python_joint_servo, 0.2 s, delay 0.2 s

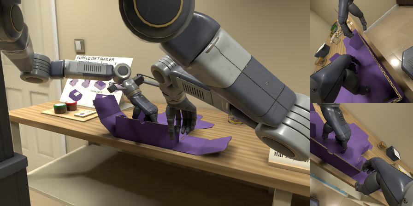R joints 58 51 -104 125 17 -86 65, 394 -126 65, -2 1 -100, 100 2 -2, 44, tips 15 22 124, 20 79 125, 4 83 125, -12 83 121, -27 84 109. L joints 33 62 -90 78 90 -58 -52, 471 27 16, 1 0 -100, -2 100 0, 49, tips 15 -4 124, 15 -92 125, 6 -43 73, -10 -41 65, -21 -40 58. Torso joints 635. Base. Camera -258 -387 329, 86 45 -23, 46 -89 2
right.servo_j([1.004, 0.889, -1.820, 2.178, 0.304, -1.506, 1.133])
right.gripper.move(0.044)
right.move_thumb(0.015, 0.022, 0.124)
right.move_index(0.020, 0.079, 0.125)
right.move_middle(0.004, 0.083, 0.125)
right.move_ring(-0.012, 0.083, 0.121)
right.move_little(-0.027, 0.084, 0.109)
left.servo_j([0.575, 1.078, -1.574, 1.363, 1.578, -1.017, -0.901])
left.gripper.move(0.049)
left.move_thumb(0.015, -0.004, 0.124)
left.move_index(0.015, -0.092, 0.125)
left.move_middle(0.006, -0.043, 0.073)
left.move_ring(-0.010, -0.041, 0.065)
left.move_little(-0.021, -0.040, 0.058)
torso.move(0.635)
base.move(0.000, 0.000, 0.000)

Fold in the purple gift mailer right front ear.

right.servo_j([0.874, 0.849, -1.773, 2.135, 0.255, -1.554, 1.167])
right.move_thumb(0.015, 0.019, 0.125)
right.move_index(0.021, 0.076, 0.125)
right.move_middle(0.004, 0.079, 0.126)
right.move_ring(-0.012, 0.079, 0.121)
right.move_little(-0.028, 0.081, 0.109)
left.servo_j([0.560, 1.065, -1.596, 1.332, 1.558, -1.012, -0.908])
left.gripper.move(0.052)
left.move_thumb(0.015, -0.001, 0.124)
left.move_index(0.015, -0.092, 0.126)
left.move_middle(0.006, -0.044, 0.073)
left.move_ring(-0.010, -0.041, 0.064)
